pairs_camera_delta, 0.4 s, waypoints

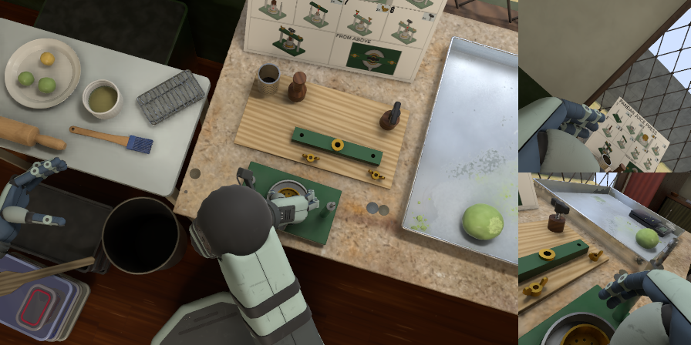R 68 48 1018, 3 -23 97, 100 6 -2, 66, tips 13 0 105, 20 78 105, 5 79 105, -8 34 55. L -318 30 755, 98 -20 0, 19 92 -33, 81, tips 13 10 103, 18 -89 104, 3 -89 105, -11 -90 102. Base. Camera 1093, 0 -22 -98

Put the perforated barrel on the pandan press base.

R: position x=-11 y=-163 z=-12 rotation rx=-3.9 ry=-3.7 rz=-16.2 grip=+1 thumb thumb_x=+0 thumb_y=+0 thumb_z=+0 index index_x=+0 index_y=-1 index_z=+0 middle middle_x=+0 middle_y=+0 middle_z=+0 ring ring_x=+0 ring_y=+0 ring_z=-1 | L: position x=+0 y=+0 z=+0 rotation rx=+0.0 ry=-0.1 rz=+0.0 | base forward=+0 left=+0 turn_left=+0.0
